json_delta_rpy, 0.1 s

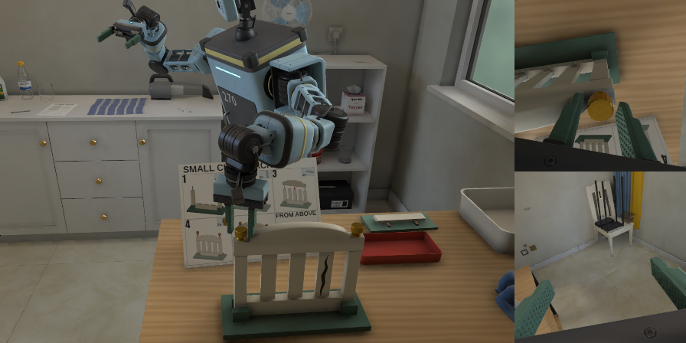R 450 -261 539, 81 51 -29, 55 -83 9, 110. L 472 629 266, -1 0 -100, 65 -76 -1, 37. Base. Camera 912 1336 812, -51 -75 -43, -83 55 3

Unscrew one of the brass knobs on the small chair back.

{"left": {"position": {"x": -0.3, "y": 0.3, "z": 0.4}, "rotation": {"roll": -0.1, "pitch": 0.0, "yaw": -4.6}}}
